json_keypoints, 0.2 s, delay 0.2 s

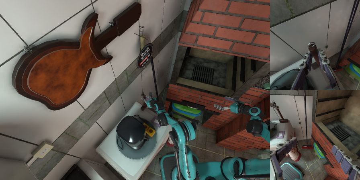R 503 -225 1186, 69 36 -63, 40 -91 -8, 116. L 676 346 1073, 68 34 -65, 44 -90 0, 20. Camera 57 427 2293, 51 0 -86, -12 -99 -7
{"right": {"points": [420.2, -268.2, 1260.7, 476.0, -162.9, 1191.2, 530.4, -287.0, 1179.9]}, "left": {"points": [594.7, 305.3, 1150.8, 685.1, 327.9, 1072.5, 667.6, 363.5, 1072.6]}}

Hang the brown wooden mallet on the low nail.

{"right": {"points": [421.2, -268.0, 1260.3, 476.9, -162.7, 1190.8, 531.4, -286.8, 1179.4]}, "left": {"points": [694.7, 273.3, 1158.9, 782.7, 300.0, 1081.3, 774.8, 318.4, 1081.2]}}
